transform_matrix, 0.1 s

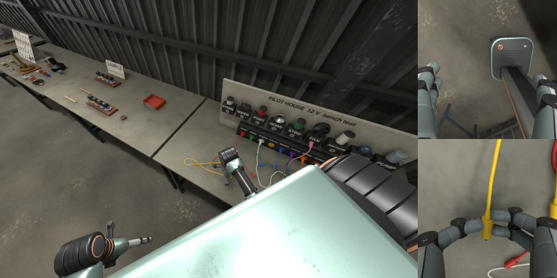R 340 -264 26, -7 -9 -99, 79 -61 0, 6, tips 0 -13 128, 12 11 130, -12 11 130. L 232 247 131, 0 -1 -100, -9 -100 1, 126, tips 0 75 145, 12 -74 147, -12 -74 147. Base. Head -26 53. Camera 118 -32 799, 54 -26 -80, -44 -90 0
right matrix: 0.609 0.790 -0.068 0.340 0.785 -0.613 -0.091 -0.264 -0.113 0.002 -0.994 0.026; gripper: 0.006; thumb: 0.000 -0.013 0.128; index: 0.012 0.011 0.130; middle: -0.012 0.011 0.130
left matrix: 0.996 -0.087 -0.004 0.232 -0.087 -0.996 -0.014 0.247 -0.003 0.014 -1.000 0.131; gripper: 0.126; thumb: 0.000 0.075 0.145; index: 0.012 -0.074 0.147; middle: -0.012 -0.074 0.147
base: 0.000 0.000 0.000
head: -0.451 0.931

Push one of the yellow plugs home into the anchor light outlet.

right matrix: 0.552 0.831 -0.062 0.340 0.826 -0.556 -0.095 -0.264 -0.114 0.002 -0.994 0.046; gripper: 0.000; thumb: 0.000 0.004 0.117; index: 0.012 -0.004 0.121; middle: -0.012 -0.003 0.121
left matrix: 0.996 -0.087 -0.004 0.232 -0.087 -0.996 -0.014 0.248 -0.003 0.014 -1.000 0.131
